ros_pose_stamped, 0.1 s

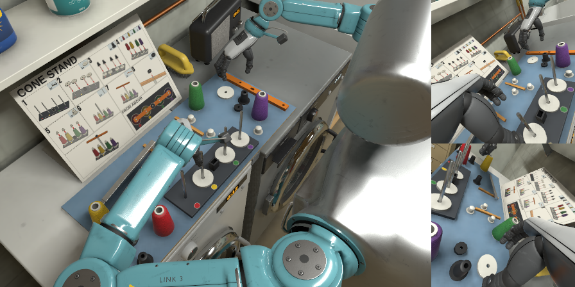R 547 -270 111, -1 0 -100, 51 86 0, 65, tips 15 7 125, 22 87 126, 4 87 125. L 429 66 162, -10 -21 -97, -88 47 -1, 66, tips 15 -6 124, 21 -87 126, 4 -87 125. Base. Camera 64 435 859, 38 -47 -79, -78 -62 0
right_pose: {position: {x: 0.5466, y: -0.2704, z: 0.1113}, orientation: {x: -0.267, y: -0.964, z: 0.000, w: 0.003}}
right_gripper: {position: 0.0653}
right_thumb: {thumb_x: 0.0153, thumb_y: 0.0066, thumb_z: 0.1248}
right_index: {index_x: 0.0216, index_y: 0.0867, index_z: 0.1256}
right_middle: {middle_x: 0.0038, middle_y: 0.0870, middle_z: 0.1255}
left_pose: {position: {x: 0.4292, y: 0.0662, z: 0.1617}, orientation: {x: 0.509, y: -0.853, z: 0.067, w: 0.097}}
left_gripper: {position: 0.0657}
left_thumb: {thumb_x: 0.0152, thumb_y: -0.0065, thumb_z: 0.1244}
left_index: {index_x: 0.0213, index_y: -0.0871, index_z: 0.1256}
left_middle: {middle_x: 0.0041, middle_y: -0.0872, middle_z: 0.1253}
base: {forward: 0.0000, left: 0.0000, turn_left: 0.000}

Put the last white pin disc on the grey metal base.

right_pose: {position: {x: 0.5690, y: -0.2630, z: 0.0803}, orientation: {x: -0.263, y: -0.965, z: -0.001, w: -0.003}}
right_gripper: {position: 0.0658}
right_thumb: {thumb_x: 0.0154, thumb_y: 0.0063, thumb_z: 0.1247}
right_index: {index_x: 0.0215, index_y: 0.0869, index_z: 0.1256}
right_middle: {middle_x: 0.0038, middle_y: 0.0872, middle_z: 0.1255}
left_pose: {position: {x: 0.4322, y: 0.1165, z: 0.1795}, orientation: {x: 0.468, y: -0.879, z: 0.050, w: 0.080}}
left_gripper: {position: 0.0660}
left_thumb: {thumb_x: 0.0153, thumb_y: -0.0066, thumb_z: 0.1243}
left_index: {index_x: 0.0213, index_y: -0.0873, index_z: 0.1256}
left_middle: {middle_x: 0.0042, middle_y: -0.0878, middle_z: 0.1253}
